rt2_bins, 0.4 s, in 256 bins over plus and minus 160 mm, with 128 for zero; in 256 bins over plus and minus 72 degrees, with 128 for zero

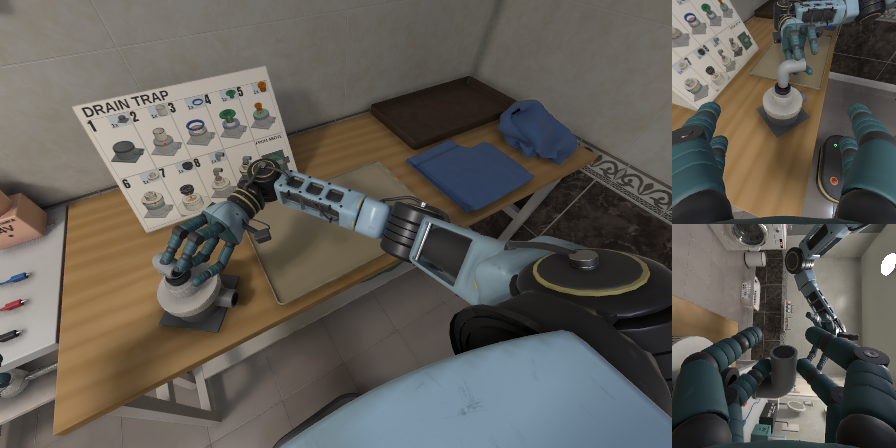R 443 56 985, -46 88 -8, -4 7 100, 39, tips 19 -28 131, 19 27 131, -19 19 133, -19 -19 133. L 431 273 1048, 23 -85 -47, -96 -26 0, 112, tips 19 66 131, 19 -66 131, -19 -66 131, -19 66 131. Base. Head -32 52. Camera 118 -38 1388, 53 -33 -78, -53 -85 0

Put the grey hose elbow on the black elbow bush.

0 130 126 120 128 129 129 166 128 128 128 128 128 128 128 128 128 128 128 128 128 128 128 128 128 128 0 128 128 128 128 128 128 128 128 128 128 128 128 128 128 128 128 128
